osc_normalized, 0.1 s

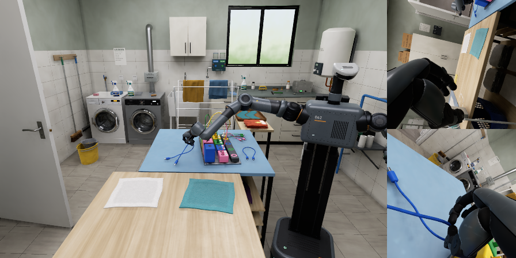R 306 -820 106, -38 -3 -92, -37 -91 19, 0, tips 18 39 106, 25 55 108, 6 45 64, -13 42 57. L 534 203 319, 63 -20 -75, -1 96 -26, 36, tips 17 -21 124, 26 -73 124, 6 -73 124, -15 -73 121. Base. Camera 1575 -151 736, -84 -42 -34, -45 89 0

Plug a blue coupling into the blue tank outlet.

[0.009, -0.010, 0.109, -0.034, -0.017, 0.015, 1.00, 0.000, 0.006, -0.006, 0.000, -0.013, -0.006, 0.000, 0.000, 0.000, 0.000, 0.000, 0.000, 0.000, 0.000, 0.000, 0.000, 0.000, 0.000, 0.25, 0.000, 0.000, 0.000, 0.000, 0.000, 0.000, 0.000, 0.000, 0.000, 0.000, 0.000, 0.000, 0.000, 0.000, 0.000]
